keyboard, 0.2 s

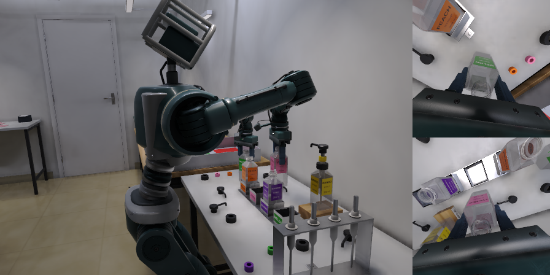R 277 349 1162, 0 100 0, -11 0 99, 55. L 176 416 1397, 1 100 1, -69 0 73, 55. Base. Camera 524, -1 21 98, 100 4 0

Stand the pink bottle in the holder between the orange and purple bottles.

R> a43 r6 s3 q5 x10 L> x10
